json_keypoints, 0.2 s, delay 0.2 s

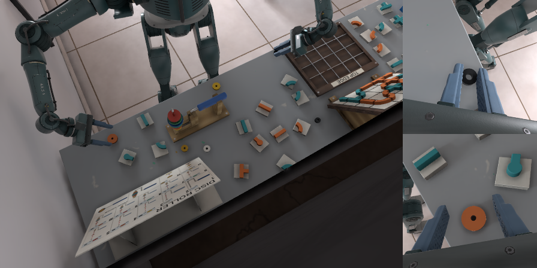R 492 -369 53, 11 70 -71, 99 -17 -1, 60. L 261 382 37, -21 -68 -71, -96 30 0, 19. Base. Camera 897 -70 981, -34 5 -94, 21 98 -2
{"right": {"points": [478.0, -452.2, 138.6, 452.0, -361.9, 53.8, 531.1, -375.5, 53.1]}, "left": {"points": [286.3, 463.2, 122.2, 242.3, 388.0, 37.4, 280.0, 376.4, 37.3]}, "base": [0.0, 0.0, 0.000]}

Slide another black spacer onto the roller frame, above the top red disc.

{"right": {"points": [478.1, -452.3, 138.5, 452.2, -362.0, 53.7, 531.2, -375.7, 53.0]}, "left": {"points": [304.0, 397.2, 165.6, 287.2, 312.9, 80.5, 317.3, 312.5, 80.3]}, "base": [-0.1, -0.1, 0.000]}
